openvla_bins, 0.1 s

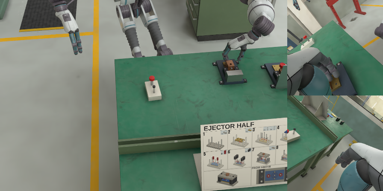R -352 -272 1746, 2 69 72, 39 66 -65, 119, tips 21 -14 152, 30 130 154, 6 130 155. L 515 -214 1949, 1 71 70, 99 -8 6, 47, tips 22 -24 154, 34 -91 155, 9 -92 155. Base. Camera 1326, -2 -69 -72

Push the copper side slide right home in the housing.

128 128 128 128 128 128 255 128 128 128 128 128 128 128 128 128 129 132 124 128 128 128 100 128 128 128 128 128 128 128 128 128 128 128 128
